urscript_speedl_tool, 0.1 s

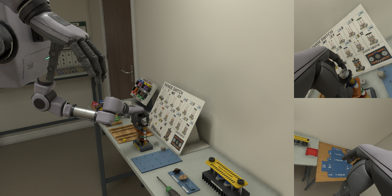R -163 153 599, 0 100 0, 99 0 -11, 96, tips 15 -12 123, 26 105 124, 5 106 125, -16 106 122, -40 102 103. L -49 607 1317, 25 94 23, -71 34 -62, 26, tips 15 -18 124, 23 -75 125, 5 -43 74, -11 -40 66, -27 -38 59. Base. Camera 752, -1 33 94, 100 4 0

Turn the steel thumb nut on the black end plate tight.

speedl(in_tool([0.000, 0.000, 0.000, 0.00, 0.00, 0.00]), a=5) # right
rq_move(0) # right
set_thumb([0.000, 0.000, 0.000]) # right
set_index([0.000, 0.000, 0.000]) # right
set_middle([0.000, 0.000, 0.000]) # right
set_ring([0.000, 0.000, 0.000]) # right
set_little([0.000, 0.000, 0.000]) # right
speedl(in_tool([0.011, 0.006, 0.000, 0.00, 0.00, 0.00]), a=5) # left
rq_move(188) # left
set_thumb([0.000, 0.000, 0.000]) # left
set_index([0.000, 0.000, 0.000]) # left
set_middle([0.000, 0.000, 0.000]) # left
set_ring([0.000, 0.000, 0.000]) # left
set_little([0.000, 0.000, 0.000]) # left
set_base([0.000, 0.000, 0.00])
